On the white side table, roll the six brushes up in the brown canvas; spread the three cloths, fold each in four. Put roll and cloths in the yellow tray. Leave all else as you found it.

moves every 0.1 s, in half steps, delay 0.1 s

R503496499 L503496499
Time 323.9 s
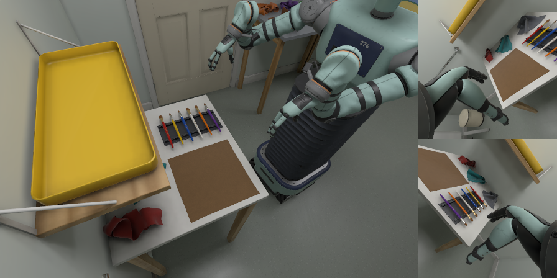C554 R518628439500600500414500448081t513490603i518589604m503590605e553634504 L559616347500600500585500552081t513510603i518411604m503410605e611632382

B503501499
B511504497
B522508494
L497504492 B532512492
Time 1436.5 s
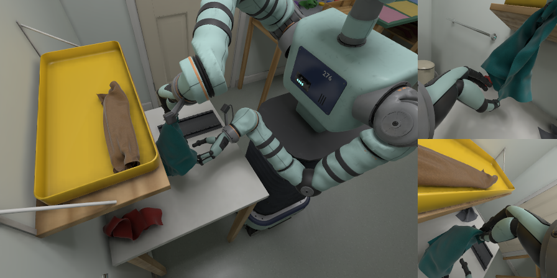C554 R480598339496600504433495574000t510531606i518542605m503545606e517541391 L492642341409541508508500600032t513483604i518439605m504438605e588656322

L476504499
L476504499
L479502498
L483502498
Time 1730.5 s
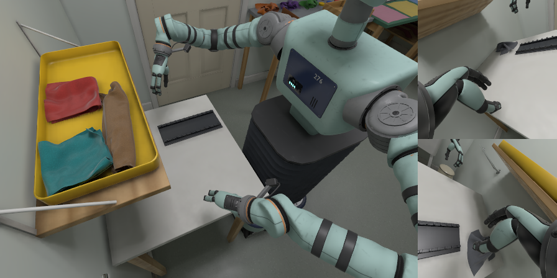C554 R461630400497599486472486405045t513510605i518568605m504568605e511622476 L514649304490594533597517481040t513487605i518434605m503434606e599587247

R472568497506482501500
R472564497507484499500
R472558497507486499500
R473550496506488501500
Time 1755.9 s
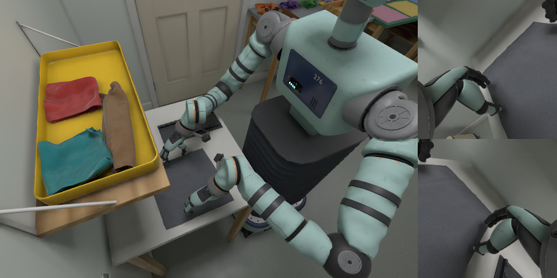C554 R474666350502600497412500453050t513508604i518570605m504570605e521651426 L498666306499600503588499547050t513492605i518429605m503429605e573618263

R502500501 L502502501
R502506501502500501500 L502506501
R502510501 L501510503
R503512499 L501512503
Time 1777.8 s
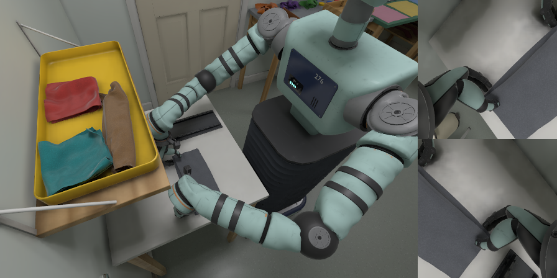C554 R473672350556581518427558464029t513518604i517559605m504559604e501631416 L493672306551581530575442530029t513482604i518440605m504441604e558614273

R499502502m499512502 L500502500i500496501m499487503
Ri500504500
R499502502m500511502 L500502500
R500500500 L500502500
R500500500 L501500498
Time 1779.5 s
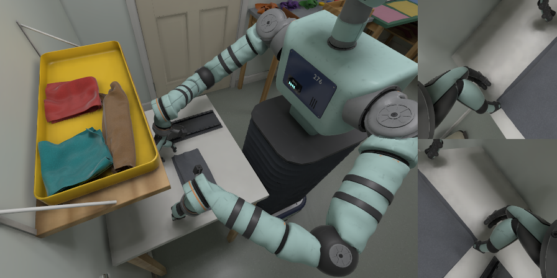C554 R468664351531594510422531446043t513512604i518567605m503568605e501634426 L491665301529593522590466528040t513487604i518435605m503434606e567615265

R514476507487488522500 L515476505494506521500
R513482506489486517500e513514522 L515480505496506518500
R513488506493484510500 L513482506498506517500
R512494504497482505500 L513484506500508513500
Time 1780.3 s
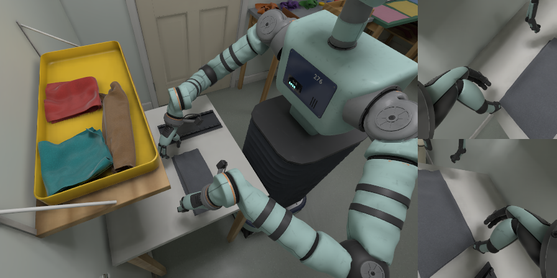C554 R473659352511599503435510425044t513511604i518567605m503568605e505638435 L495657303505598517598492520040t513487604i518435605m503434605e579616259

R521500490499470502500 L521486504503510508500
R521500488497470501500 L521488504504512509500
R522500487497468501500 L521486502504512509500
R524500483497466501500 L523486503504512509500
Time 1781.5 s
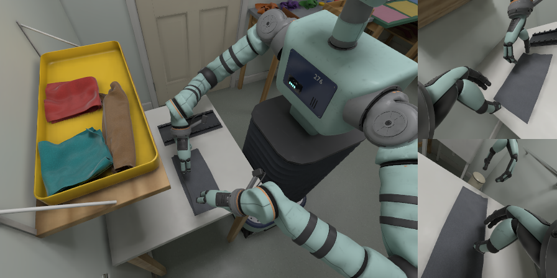C554 R487662341505600504503504400044t513511604i518567605m503568605e504637429 L509651304492596526599510494040t513487604i518435605m503434605e599613252

R522500482497472501500 L520492501504510504500
R521500486496474503500 L519494503503510504500
R518502487497476501500 L516494504503508504500
R517500488497480501500 L514494503504506504500
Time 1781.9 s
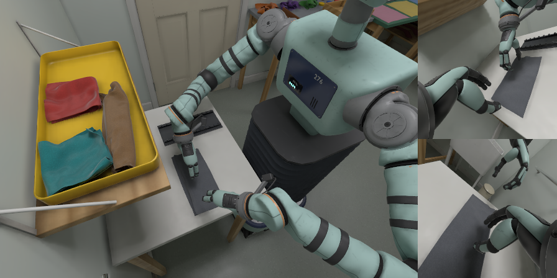C554 R492663337503600502525502403044t513511604i518567605m503568605e504636425 L513650304490595530598514486040t513487604i518435605m503434605e604611251

R513500491497482501500 L513494502503506504500
R511500492497484501500 L510494503502506501500
R510498494497490501500 L508496502502504501500
hold
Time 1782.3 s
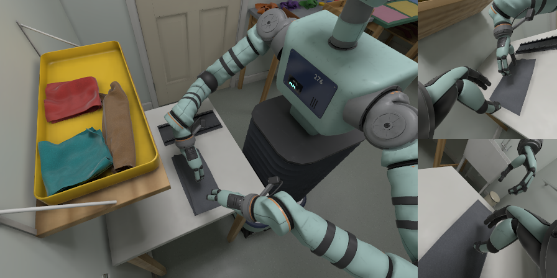C554 R495663334502600501539500408044t513511604i518567605m503568605e504636421 L516649304490594533597517482040t513487604i518435605m503434605e607609250

R502498501500498500500
hold
hold
R501496503
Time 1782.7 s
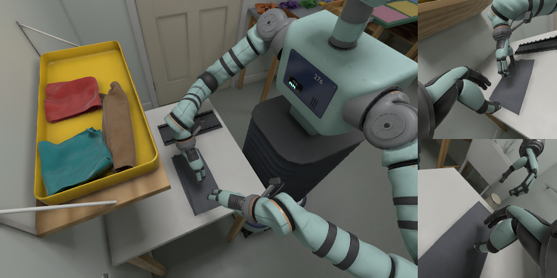C554 R495664333502600501541500409044t513511604i518567605m503568605e504636420 L516649304489594533597517482040t513487604i518435605m503434605e608609250

hold
R500496504 L503498504
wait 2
R499502502
R500506500t500497500i500503500m500503500
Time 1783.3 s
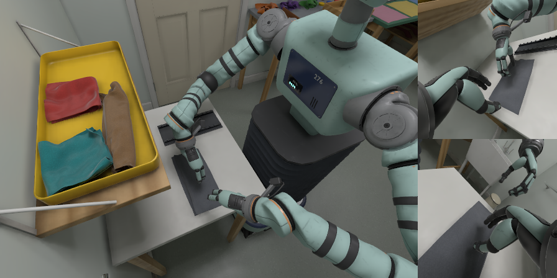C554 R495663333502600501541500409044t513511604i518567605m503568605e504636421 L516649304489594533597517482040t513487604i518435605m503434605e608609250

R500510500
R499514502i500502500m500502500
R499514502500498500500
R499512502
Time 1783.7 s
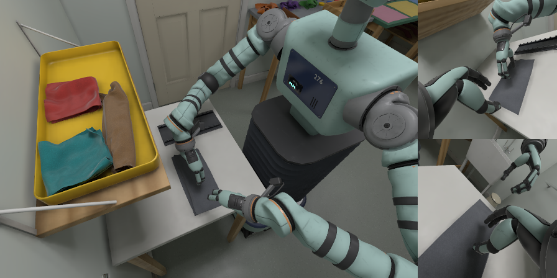C554 R495666333502600501541500409049t513509604i518570605m503570605e505637420 L516649304489594533597517482040t513487604i518435605m503434605e608609250

R500512500
R502510501
R501510503
R501510503
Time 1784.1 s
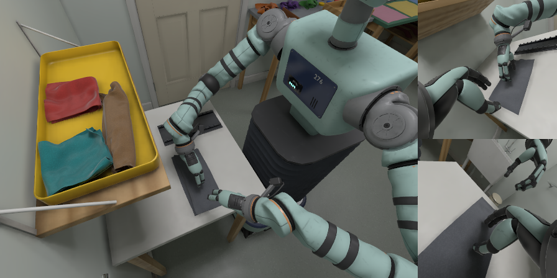C554 R495670333502600501542500409049t513508604i518570605m503570605e506638420 L516649304489594533597517482040t513487604i518435605m503434605e608609250

R501510503
R501508503
R501506503
R501504503
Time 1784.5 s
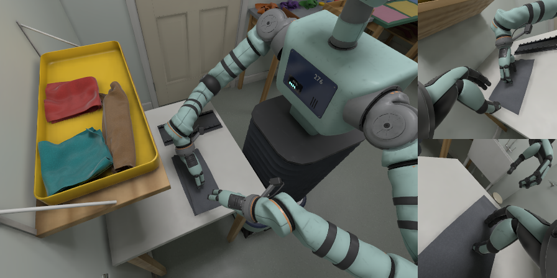C554 R494672333502600501542500409049t513508604i518570605m503570605e507639420 L516649304489594533597517482040t513487604i518435605m503434605e608609250

hold
hold
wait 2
R502500501
R502502501
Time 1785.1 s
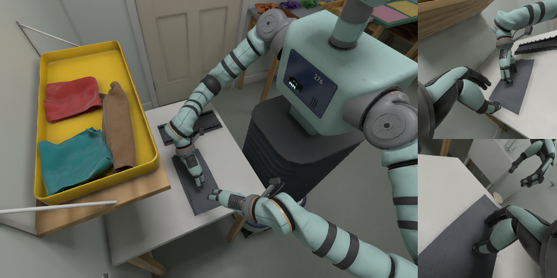C554 R494673333502600501542500409049t513508604i518570605m503570605e507639420 L516649304489594533597517482040t513487604i518435605m503434605e608609250

R501502503
R501502503
R501502503
Rt500506500i500495500m500495500
hold
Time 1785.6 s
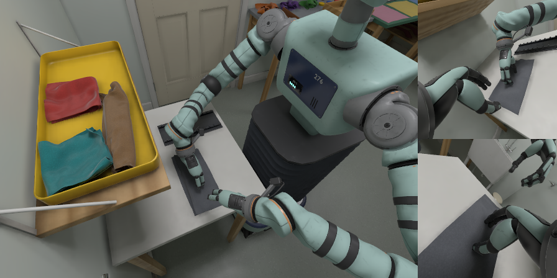C554 R495674333502600501542500409049t513508604i518570605m503570605e507639420 L516649304489594533597517482040t513487604i518435605m503434605e608609250

Ri500495500
Rt500505500i500495500m500496500
Ri500495500m500496500
Rt500504500i500495500m500496500
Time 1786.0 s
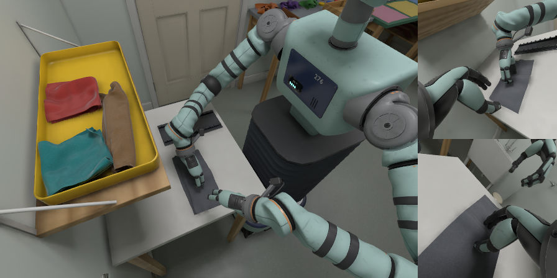C554 R495674333502600501542500409039t513513604i518565605m503564605e507639420 L516649304489594533597517482040t513487604i518435605m503434605e608609250

Rt500504500i500494500m500496501
Rt500504500i500494500m500496501
Rt500505500i500494500m500495500
Rt500505500i500494500m500495500
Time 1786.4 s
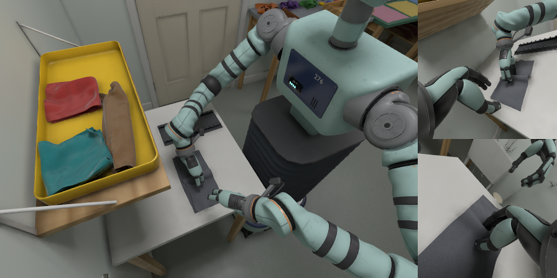C554 R495674333502600501542500409030t513516605i518559606m503560605e507639420 L516649304489594533597517482040t513487604i518435605m503434605e608609250

Rt500505500i500494500m500495500
Rt500505500i500494500m500495500
Rt500505500i500494500m500495500
Rt500506500i500493500m500495500
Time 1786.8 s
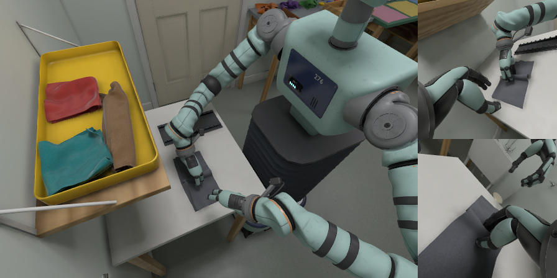C554 R495674333502600501542500409020t512520605i518553606m503554605e507639420 L516649304489594533597517482040t513487604i518435605m503434605e608609250

Rt500506500i500493500m500495500
Rt500506500i500492499m500495500
R500502504t500507500i500492499m500495500
Rt500507499i500493498m500495500
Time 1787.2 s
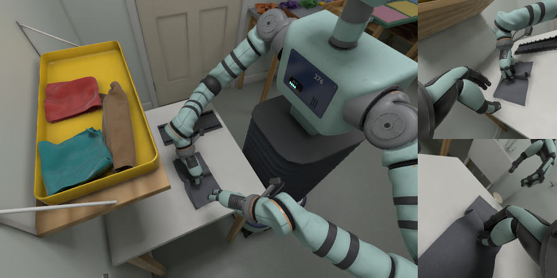C554 R495674333502600501542500409008t513525605i518545606m504548605e507639420 L516649304489594533597517482040t513487604i518435605m503434605e608609250

Rt500507499i500494498m500495500
Rt500508499m500495500
Rt500502500m500495500
Rt501504499i499499500m500498500
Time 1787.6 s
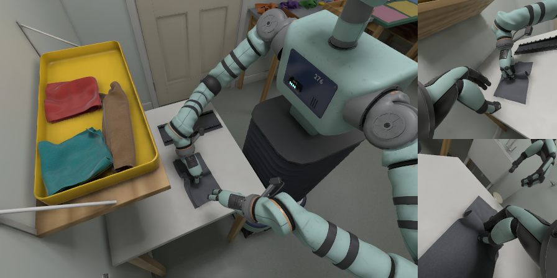C554 R495674333502600501542500409001t512529605i519542605m503543606e507639420 L516649304489594533597517482040t513487604i518435605m503434605e608609250

R501502503t501513496i498494498m500496498
Rt502521492i498489495m501494496
R501500503t503526489i498485493m501492495
hold
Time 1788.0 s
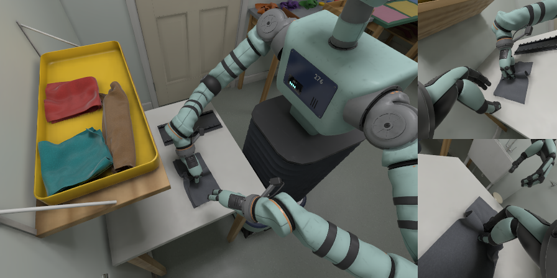C554 R495674333502600501542500409000t512529605i519541605m504542605e507639420 L516649304489594533597517482040t513487604i518435605m503434605e608609250

R501502503t503526489
hold
hold
hold
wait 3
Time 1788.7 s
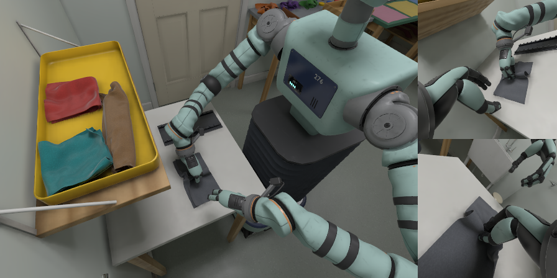C554 R495674333502600501542500409000t512530605i518541605m505542605e507639420 L516649304489594533597517482040t513487604i518435605m503434605e608609250

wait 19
R501494503
R501492503
R501486503
R503480504
R503476504
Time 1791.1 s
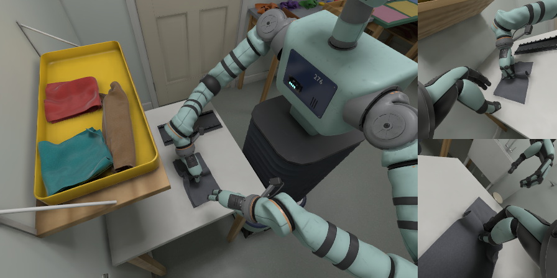C554 R494672333502600501542500409000t512530605i518541605m505542605e506639420 L516649304489594533597517482040t513487604i518435605m503434605e608609250

R503474504
R503474504
R501472503
R502468505498502499500
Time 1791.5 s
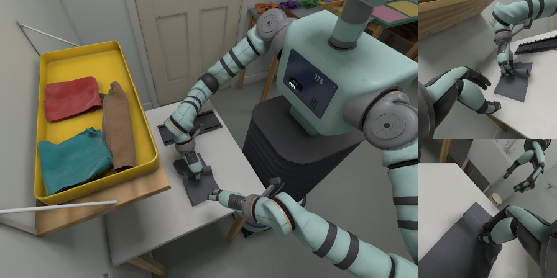C554 R495667333502600501542500409000t512530605i518541605m505542605e505637421 L516649304489594533597517482040t513487604i518435605m503434605e608609250

R501466507497506501500
R502462510497512501500
R502456510496516498500
R501454512495518497500
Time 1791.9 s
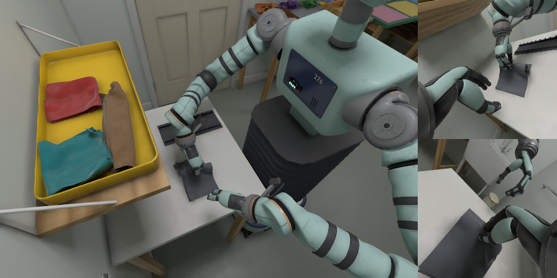C554 R495660334501600499537499407000t512530605i518541605m505542605e502635423 L516649304489594533597517482040t513487604i518435605m503434605e608609250

R502452514494522499500
R504450515492524498500e497500519
R502448514492526498500e498500517
R502450514492526498500
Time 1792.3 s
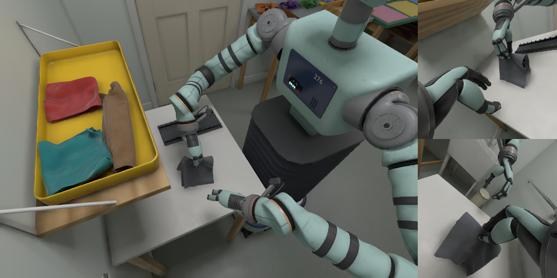C554 R495650337502600494522494403000t512530605i518541605m505542605e501634428 L516649304489594533597517482040t513487604i518435605m503434605e608609250

R503454513494524499500
R501460512494522499500
R501462512494520499500
R502470510496516498500
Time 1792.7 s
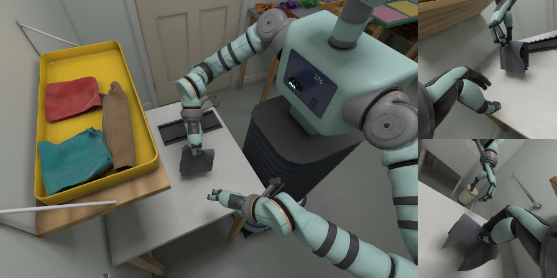C554 R495640339501599489503489401000t512530605i518541605m505542605e500632431 L516649304489594533597517482040t513487604i518435605m503434605e608609250

R503478508496512498500
R502486505
hold
hold
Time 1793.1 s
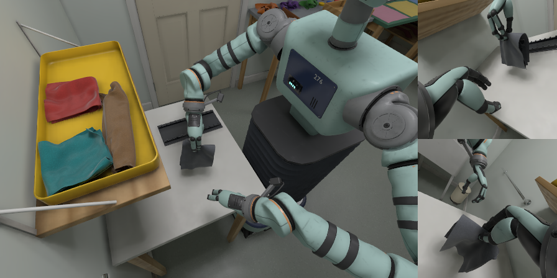C554 R495635340501599486493486401000t512530605i518541605m505542605e499631433 L516649304489594533597517482040t513487604i518435605m503434605e608609250

hold
hold
hold
R502498501
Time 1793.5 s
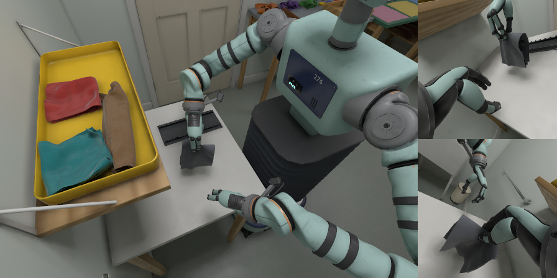C554 R495635340501599486494486401000t512530605i518541605m505542605e499631433 L516649304489594533597517482040t513487604i518435605m503434605e608609250

hold
hold
hold
hold
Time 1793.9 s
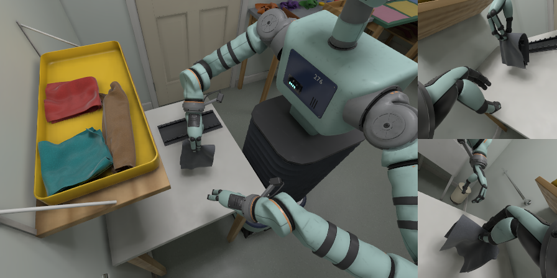C554 R495636340501599486494486401000t512530605i518541605m505542605e499631433 L516649304489594533597517482040t513487604i518435605m503434605e608609250

hold
hold
hold
hold
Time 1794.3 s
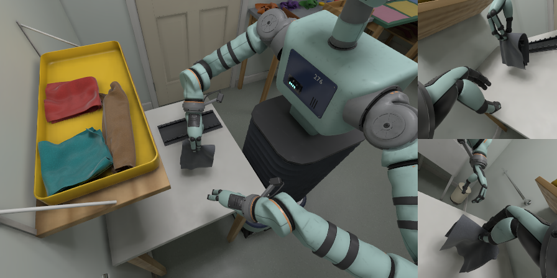C554 R495636340501599486494486401000t512530605i518541605m505542605e499631433 L516649304489594533597517482040t513487604i518435605m503434605e608609250

hold
R498484513499506502500
R494466521497512501500
R490452529496516500500e489482517
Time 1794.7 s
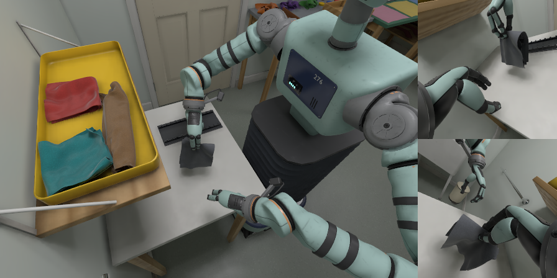C554 R495633341500599485491486402000t512530605i518541605m505542605e498630433 L516649304489594533597517482040t513487604i518435605m503434605e608609250

R488444534497518501500e486476520
R485436539497522501500
R483430543496524500500 L501498503
R482426545495526502500
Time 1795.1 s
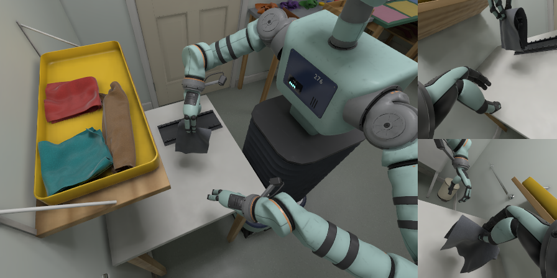C554 R491621349497598483476483405000t512530605i518541605m505542605e495624438 L516649304489594533597517482040t513487604i518435605m503434605e608609250

R481422547495528502500
R480420548495528502500e479440532
R480420548495526502500e485440530
R484424546496524503500e488436532
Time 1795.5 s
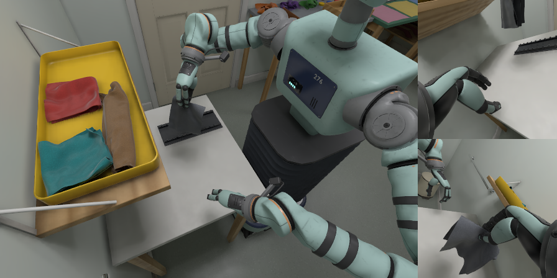C554 R487604359492598480457478413000t512530605i518541605m505542605e490611446 L516649305489594533597517482040t513487604i518435605m503434605e608609250

R483428543496524503500e491434531
R482430540496522503500e495438529
R481428538496522503500e497438523
R478424536496522503500e501436521
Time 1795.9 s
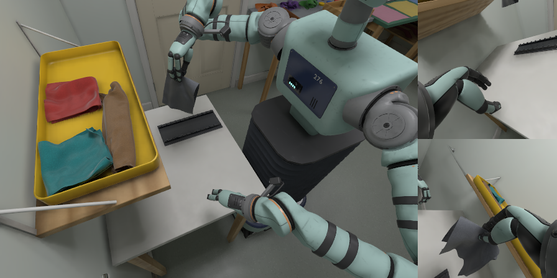C554 R482588368486597479442474422000t512530605i518541605m505542605e488597454 L516649305489594533597517482040t513487604i518435605m503434605e608609250

R475422537497522505500e503438521
R473420536497522505500e504440515
R472422533496520504500e504448509
R469424531497520505500
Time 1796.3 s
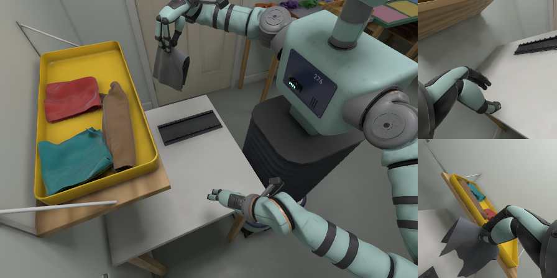C554 R476571376480596479431471434000t512530605i518541605m505542605e489582458 L516649305489594533597517482040t513487604i518435605m503434605e608609250

R468430529497520505500
R467438526496520507500
R465448525496520507500
R465462521496518507500
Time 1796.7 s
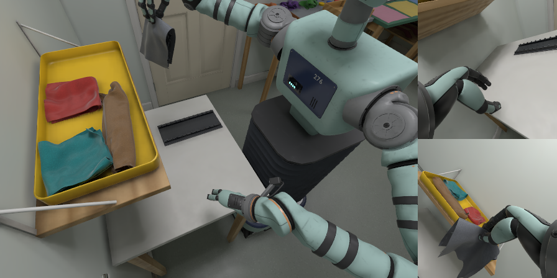C554 R468557382473594480423466446000t512530605i518541605m505542605e490572460 L516649305489594533597517482040t513487604i518435605m503434605e608609250

R465476516496516507500e495504488
R459486511496516509500e491516487
R452494507497516510500
R443496503497514510500
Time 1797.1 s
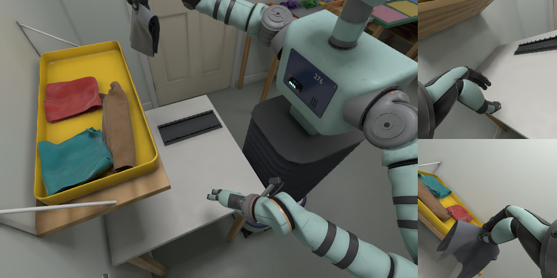C554 R458553385465592482419461457000t512530605i518541605m505542605e490571458 L516649305490594533597517482040t513487604i518435605m503434605e608609250

R435496496496514512500
R426498492496514512500
R423498488496514512500
R424498487496512512500
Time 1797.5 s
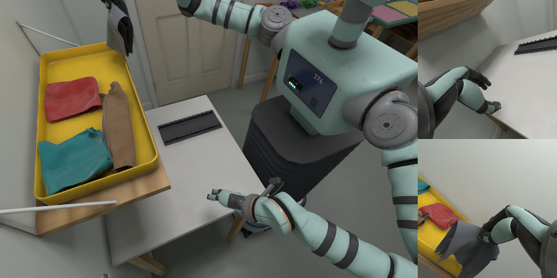C554 R442552384457589484418454466000t512530605i518541605m505542605e487575453 L516649305489594533597517482040t513487604i518435605m503434605e608609250

R428498484496510512500
R436496481495510511500
R443498480496508509500
R450500479495504506500
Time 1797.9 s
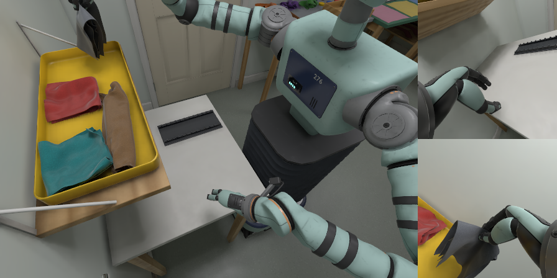C554 R426552380451586485418448474000t512530605i518541605m505542605e485577445 L516649305489594533597517482040t513487604i518435605m503434605e608609250

R453504479495502506500
R454508479492502507500
R456512480490502506500
R458516481490502506500
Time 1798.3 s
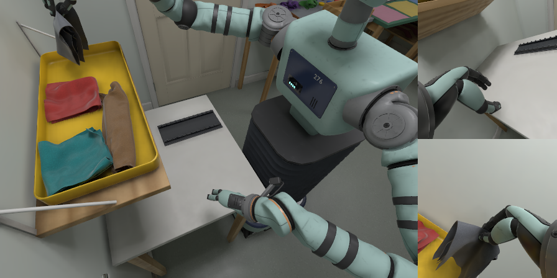C554 R414554375448583482420445479000t512530605i518541605m505542605e484579438 L516649305489594533597517482040t513487604i518435605m503434605e608609250

R460518482492500507500
R465518485493500505500
R470516488491500504500
R478512491
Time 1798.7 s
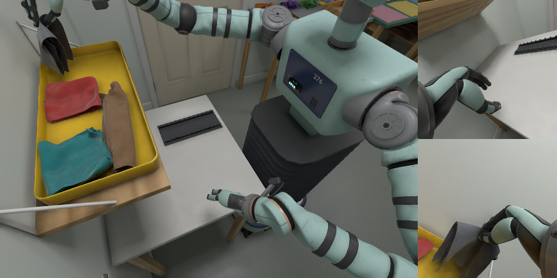C554 R405559371445580478421441482000t512530605i518541605m505542605e483581434 L516649305489594533597517482040t513487604i518435605m503434605e608609250

R485510495496500503500
R495504497496500503500
hold
hold
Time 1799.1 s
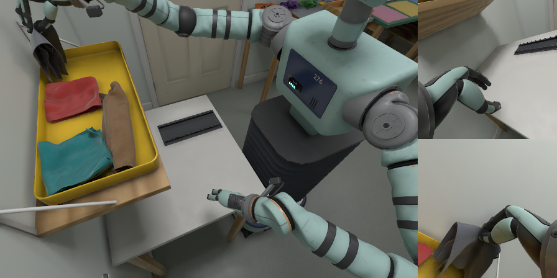C554 R402561369444579475422439484000t512530605i518541605m505542605e483582433 L516649305489594533597517482040t513487604i518435605m503434605e608609250

R503496504
hold
hold
hold
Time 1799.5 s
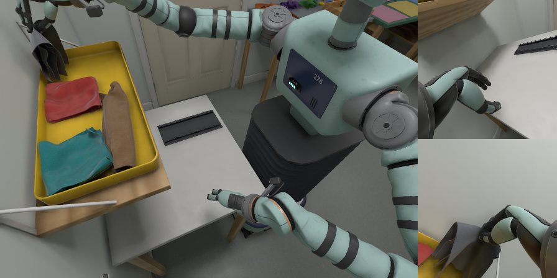C554 R402561370444579475422439484000t512530605i518541605m505542605e483583433 L516649305489594533597517482040t513487604i518435605m503434605e608609250

hold
hold
hold
hold
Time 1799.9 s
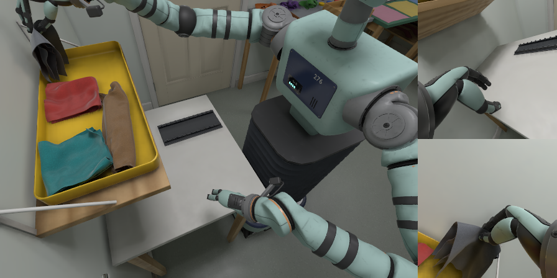C554 R402561370444579475422439484000t512530605i518541605m505542605e483583433 L516649305489594533597517482040t513487604i518435605m503434605e608609250

hold
hold
hold
hold
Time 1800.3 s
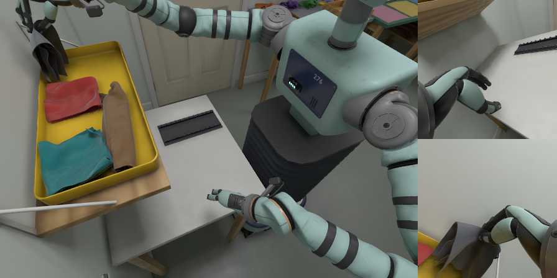C554 R402561370444579475422439484000t512530605i518541605m505542605e483583433 L516649305489594533597517482040t513487604i518435605m503434605e608609250

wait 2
R497500501
R493502501
R493504501
R493508501
